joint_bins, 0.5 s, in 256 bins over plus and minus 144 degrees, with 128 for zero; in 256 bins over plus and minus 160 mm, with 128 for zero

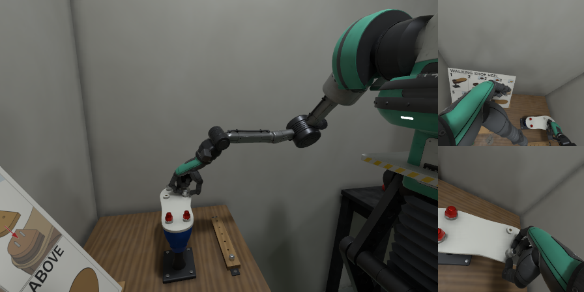R joints 1 40 -8 100 18 -64 39, 466 -385 167, -2 -1 -100, 93 -38 -1, 12, tips 18 28 107, 18 66 107, 7 43 67, -10 42 58, -21 40 53. L joints 71 18 -25 100 57 -106 85, 498 30 646, -4 -73 -68, -93 -22 29, 96, tips 15 12 123, 21 -106 124, 4 -106 125, -13 -107 122, -28 -104 102. Torso joints 428. Base. Camera 514 262 494, -23 -94 -24, -97 23 2

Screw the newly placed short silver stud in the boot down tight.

137 139 119 114 177 137 65 32 128 128 128 128 128 128 128 129 131 128 128 131 127 129 130 128 128 128 128 128 128 128 255 128 128 128 128 128 128 128 128 128 128 128 128 128 128 128 128 128 128 128
